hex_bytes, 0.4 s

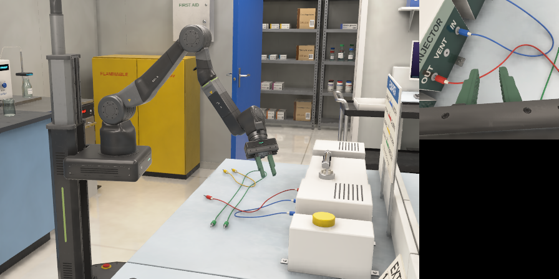R 205 486 1602, 21 74 -64, -98 12 -18, 28. Base. Camera 598, 0 22 97, 100 -1 0

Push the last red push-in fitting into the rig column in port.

80C93C7B4599877AB5BE1800800800
